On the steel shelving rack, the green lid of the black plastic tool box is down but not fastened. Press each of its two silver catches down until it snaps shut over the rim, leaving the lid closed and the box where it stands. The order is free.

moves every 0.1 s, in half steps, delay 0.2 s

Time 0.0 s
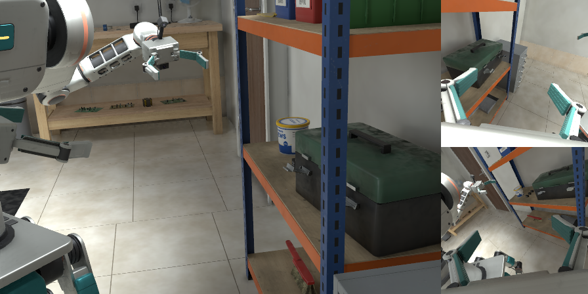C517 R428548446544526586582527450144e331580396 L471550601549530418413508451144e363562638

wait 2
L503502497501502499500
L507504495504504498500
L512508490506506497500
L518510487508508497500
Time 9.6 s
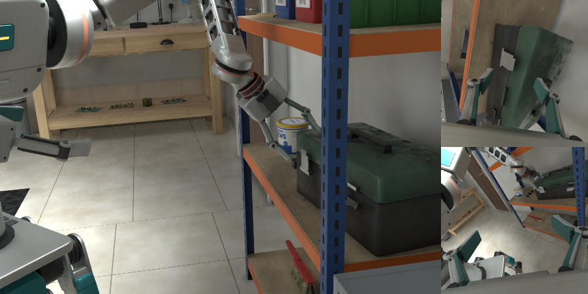C517 R428548446544526586582527450144e331581396 L544590546562578514575437522103e482476589

L532516380487512493500e520536434
L538516380487512493500
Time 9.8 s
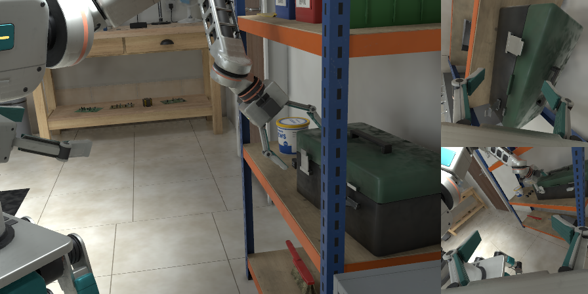C517 R428548446544526586582527450144e331580396 L545590535564577509574436522131e483478583

L538512380487514493500
L535512385488514495500
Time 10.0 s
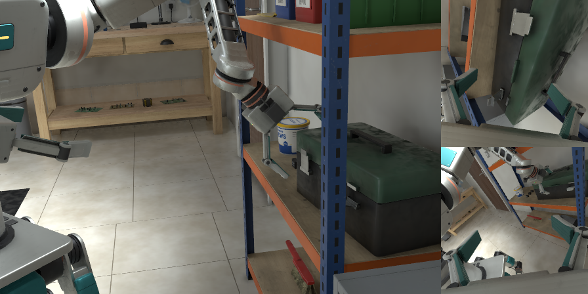C517 R428549446544526586582527450144e331580396 L548592525565576504573436521144e485481577

L531512401490512496500e511540453
L525510423490508496500e510540474
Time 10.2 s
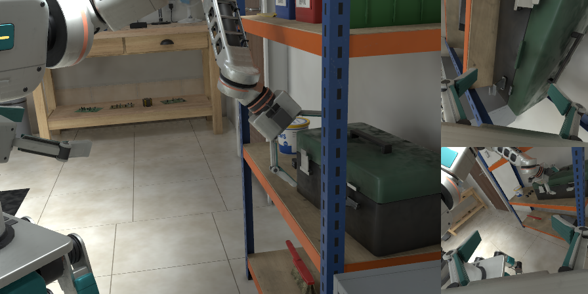C517 R428548446544526586582527450144e331580396 L552592512567574498573435521144e487485567

L515504457e508530491
L508502480
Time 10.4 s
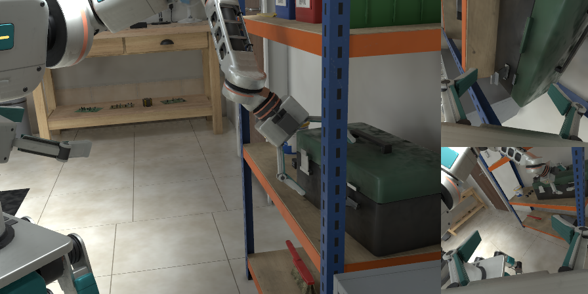C517 R428549446544526586582527450144e331581396 L555594503567574494573435520144e488489564

L503502494499502499500
L500502500
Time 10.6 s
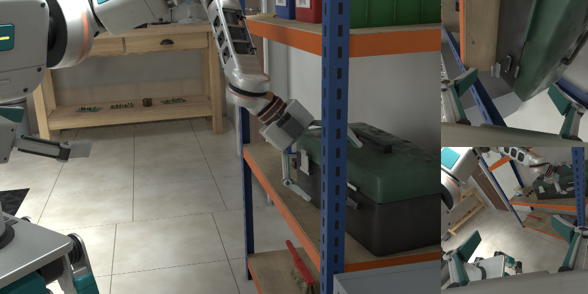C517 R428548446544526586582527450144e331581396 L556594500568573492573435521144e488490564

hold
hold
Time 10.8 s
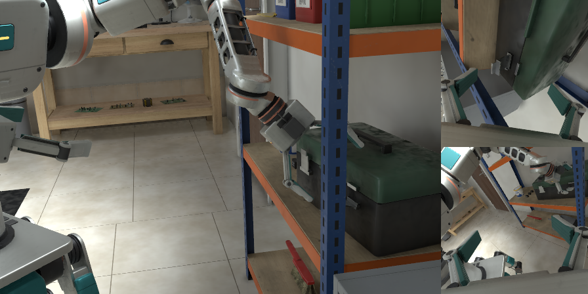C517 R428548446544526586582527450144e331580396 L556594499568573491572434521144e488490564

L518514498
L535526497e507534493
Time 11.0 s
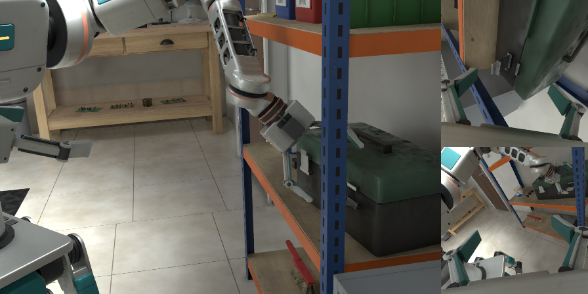C517 R428548446544526586582527450144e331581396 L556594499568572491573434521144e488490564

L547534497e510546493
L545530498500500500484e507542495
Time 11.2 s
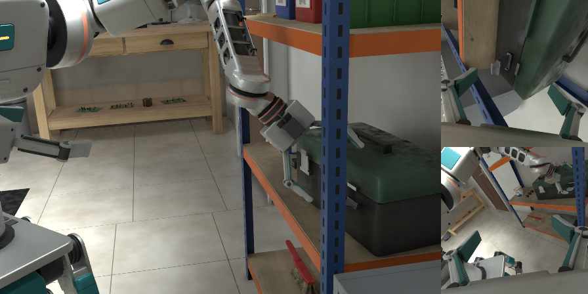C517 R428548446544525586582527450144e331580396 L557594499568572491572434521144e488491564

L540510501e504528501
L533490506500500500466
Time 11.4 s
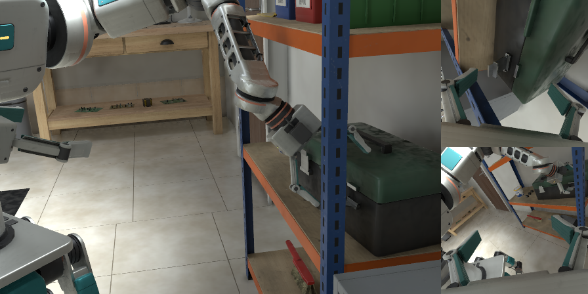C517 R428548446544526586582527450144e331581396 L561597499568573491573434521144e489495563

L523478510499500501500
L517474511500500503472
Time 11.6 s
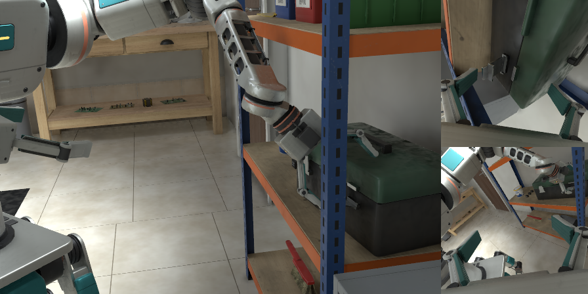C517 R428548446544526586582527450144e331580396 L564599499568573491573434521140e489498562

L509478508499500504500
L500476503497500506490
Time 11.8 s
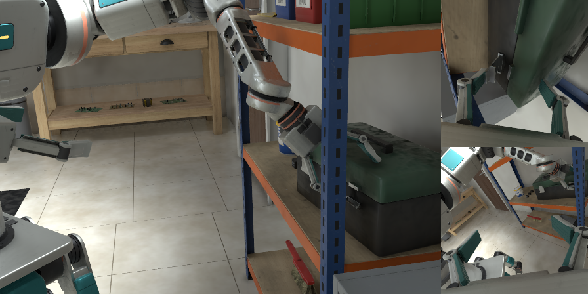C517 R428548446544525586582527450144e331580396 L566597499568573491573435521110e489497563

L493478502497500506482
L486478498499500504472
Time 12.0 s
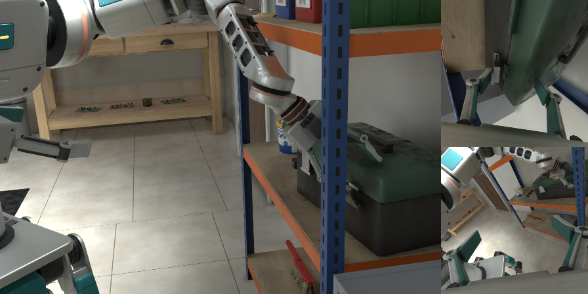C517 R428548446544525586582527450144e331580396 L567595500567574491574436521093e489496564

L483490495
L484504496500500503490
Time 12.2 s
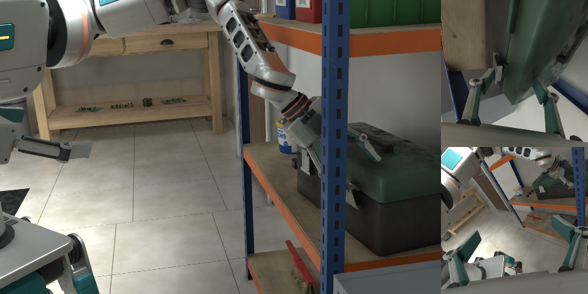C517 R428548446544525586582527450144e331580396 L567592500566575490575437522069e489494566

L489512498500500500494
L490518499500500500495
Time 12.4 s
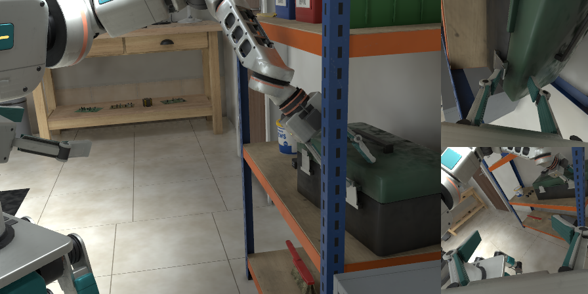C517 R428548446544525586582527450144e331580396 L566591500565575490575438522061e489493566

L494518500503500497500
L497516500503500494488
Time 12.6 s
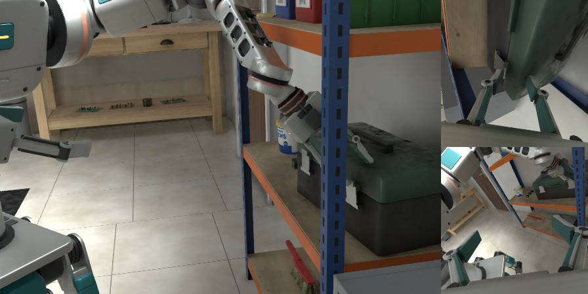C517 R428548446544525586582527450144e331580396 L565591500566575490575437522056e489493566

L497518500504500490500
L500520503504500490490
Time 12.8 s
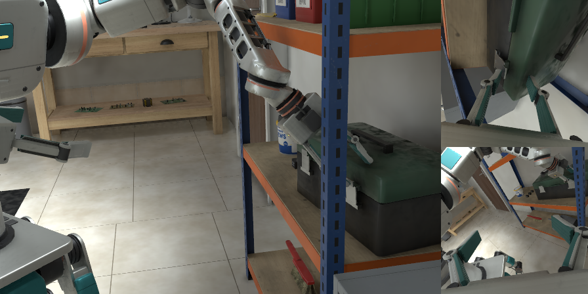C517 R428548446544525586582527450144e331580396 L565591500568573491573435522053e489493565

L503520503
hold
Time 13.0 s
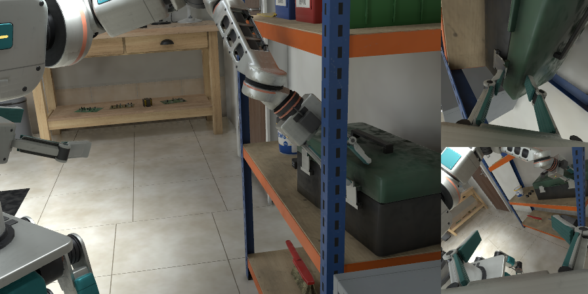C517 R428548446544525586582527450144e331580396 L565591500570571491571433521049e488493564

hold
L503520503500502503493
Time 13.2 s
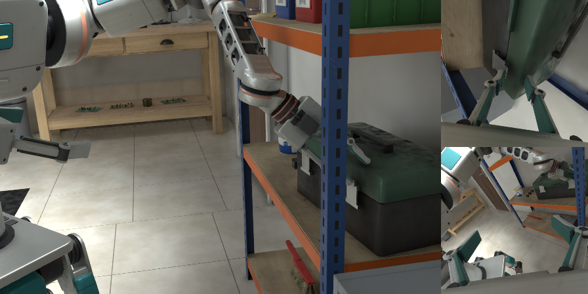C517 R428549446544525586582527450144e331580396 L565591500572568492568430520046e488493563

L503518503500502503504
hold
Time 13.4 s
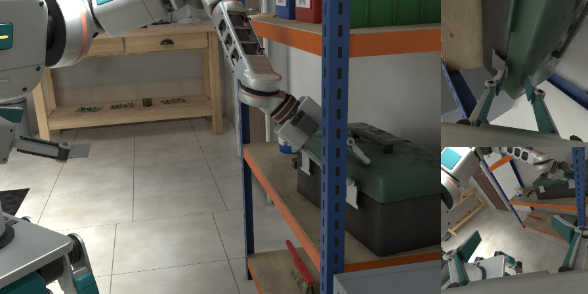C517 R428549446544525586582527450144e331580396 L565591500572568492568430520045e488493563

hold
hold
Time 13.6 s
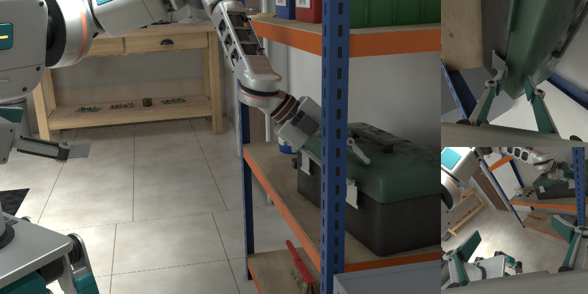C517 R428549446544525586582527450144e331580396 L565591500573568492568430520045e488493563

hold
L503520503500500503500
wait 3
L499514501500500503510
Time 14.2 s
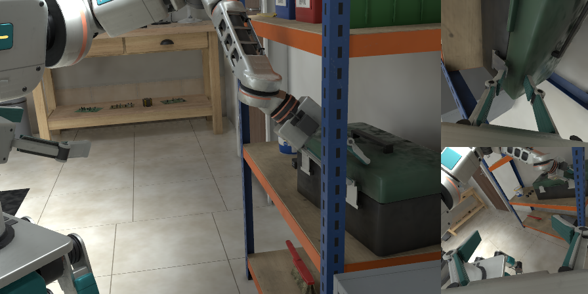C517 R428548446544525586582527450144e331580396 L565591500573568492568430520045e488493563

L494508500500500503505
L489490498e499492510
